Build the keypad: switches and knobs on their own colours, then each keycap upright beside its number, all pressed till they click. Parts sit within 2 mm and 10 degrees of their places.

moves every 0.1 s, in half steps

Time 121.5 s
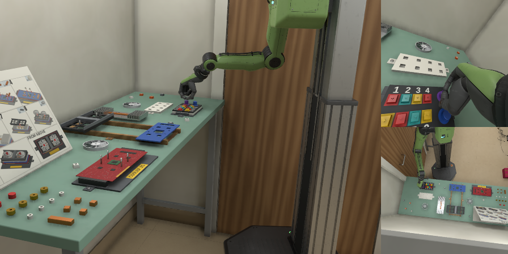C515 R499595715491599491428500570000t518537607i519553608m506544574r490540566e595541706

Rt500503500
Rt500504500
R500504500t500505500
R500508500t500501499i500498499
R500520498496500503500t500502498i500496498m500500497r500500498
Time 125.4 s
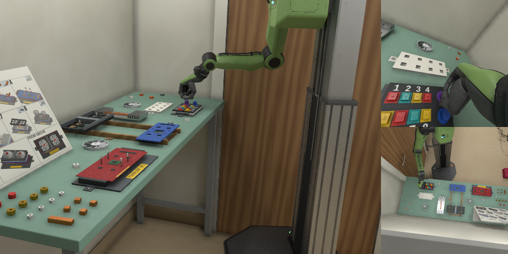C515 R499596715493599492426500568000t517539606i519552608m507543574r490540567e595541705

R500502500t500504500i500499500
R500508500498500500500t501501499i501497499m500500499r500500499
R500522498496500503500t501501498i501496498m500500497r500500497
R500534498496500503500
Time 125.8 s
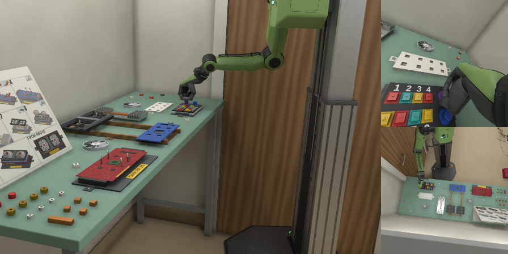C515 R498597715492599491426500568000t518540606i520551608m507543573r490540565e595541705

R502542500496500503500t500503499i500496498m500500497r500500497
R504552501494500501500t501506499i501494498m500500497r500500497
R507552505m500500497r500500497
R510544508m500500497r500500497
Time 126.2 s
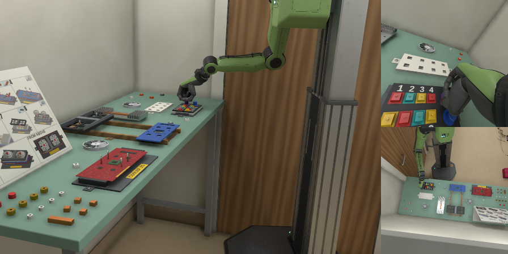C515 R497598714487599490426497567000t516541602i520552604m507543569r490540561e595541704

R510518510500502490500m500500497r500500497
R510490512504502489500t502504501
R506480513504502491500t501500502i499498500m500500501r500500501
R505476507503500495500t501493503i498507501m500500505r500500505
